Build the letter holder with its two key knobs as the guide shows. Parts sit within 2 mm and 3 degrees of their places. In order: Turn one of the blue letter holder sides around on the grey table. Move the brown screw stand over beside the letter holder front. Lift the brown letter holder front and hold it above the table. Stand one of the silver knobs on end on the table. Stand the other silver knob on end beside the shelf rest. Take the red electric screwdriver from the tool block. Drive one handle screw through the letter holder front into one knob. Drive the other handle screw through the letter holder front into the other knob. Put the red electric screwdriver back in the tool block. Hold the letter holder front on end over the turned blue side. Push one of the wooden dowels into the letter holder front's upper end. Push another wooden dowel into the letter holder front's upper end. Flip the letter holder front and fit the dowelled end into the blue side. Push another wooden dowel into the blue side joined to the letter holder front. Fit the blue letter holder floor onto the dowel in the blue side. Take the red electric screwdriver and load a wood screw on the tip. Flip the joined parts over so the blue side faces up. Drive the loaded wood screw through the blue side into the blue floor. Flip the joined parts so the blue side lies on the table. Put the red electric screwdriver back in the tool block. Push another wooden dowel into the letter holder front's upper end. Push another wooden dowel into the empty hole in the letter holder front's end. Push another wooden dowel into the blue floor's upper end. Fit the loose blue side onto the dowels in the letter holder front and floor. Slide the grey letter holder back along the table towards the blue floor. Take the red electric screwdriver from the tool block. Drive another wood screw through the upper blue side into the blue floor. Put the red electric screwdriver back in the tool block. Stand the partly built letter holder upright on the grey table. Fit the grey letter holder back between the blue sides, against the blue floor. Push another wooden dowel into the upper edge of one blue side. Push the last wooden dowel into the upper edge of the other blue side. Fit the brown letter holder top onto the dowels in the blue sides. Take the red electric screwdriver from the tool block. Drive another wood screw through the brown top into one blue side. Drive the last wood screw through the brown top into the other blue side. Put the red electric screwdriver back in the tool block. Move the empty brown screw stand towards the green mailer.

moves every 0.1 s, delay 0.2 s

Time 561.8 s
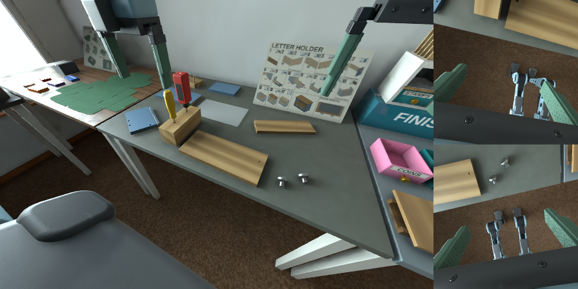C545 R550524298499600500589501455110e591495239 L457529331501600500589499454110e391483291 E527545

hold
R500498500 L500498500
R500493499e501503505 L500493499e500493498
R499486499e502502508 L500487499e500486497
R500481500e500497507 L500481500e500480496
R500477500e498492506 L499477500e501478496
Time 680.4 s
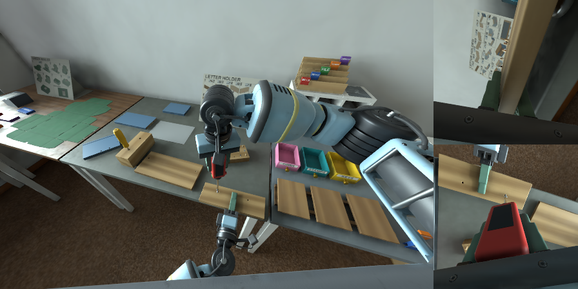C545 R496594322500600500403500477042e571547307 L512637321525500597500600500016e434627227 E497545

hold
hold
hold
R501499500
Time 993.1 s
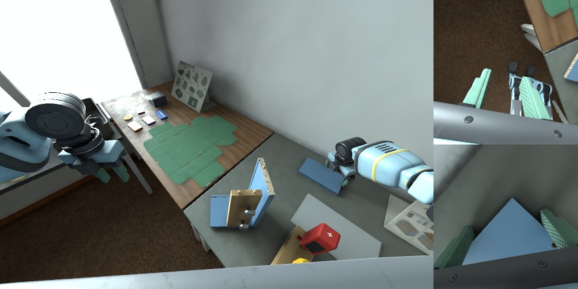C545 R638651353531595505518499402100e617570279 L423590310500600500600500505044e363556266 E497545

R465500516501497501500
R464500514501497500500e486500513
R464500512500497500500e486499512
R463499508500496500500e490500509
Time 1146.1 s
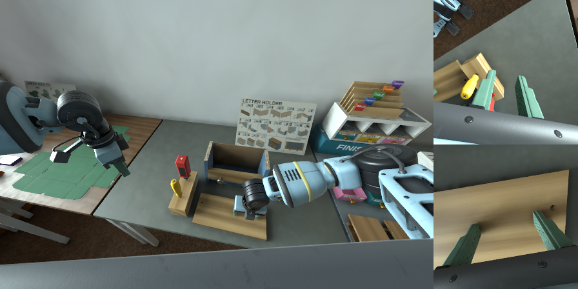C545 R528661309501600505599500485079e593569303 L421596322500600500438500579030e365527271 E497545

R537509494500499500500
R535509494500499500500
R530509494500498500500
R521509496
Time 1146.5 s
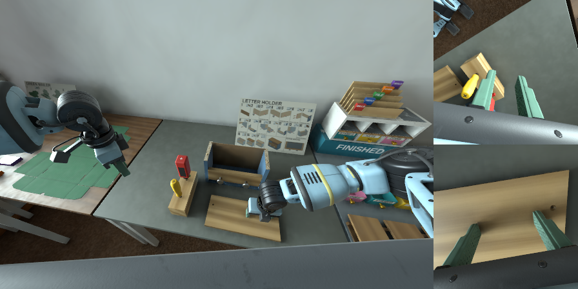C545 R542661307501600505599500488079e606565296 L421596322500600500438500579030e365527271 E497545

hold
hold
hold
R505502499
R505494499
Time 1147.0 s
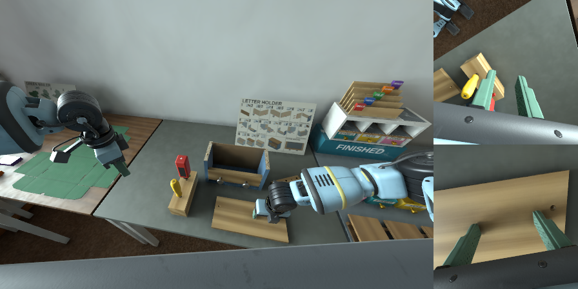C545 R546661307501600505599500490079e609564294 L421596322500600500438500579030e365527271 E497545

R503483499
R500474500e507483498
R499473499e506483499
R500477500e505486498
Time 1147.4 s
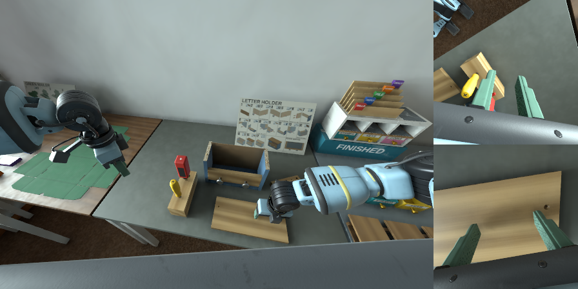C545 R547656306501600505599500489080e612560292 L421595322500600500438500579030e364527270 E497545

R501487500e503492499
hold
hold
hold
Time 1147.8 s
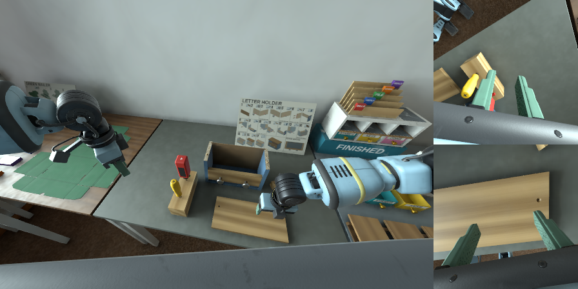C545 R547648306501600505599500489080e613556292 L421595322500600500438500579030e365527270 E497545

hold
B498496498
B496490495
B493483492
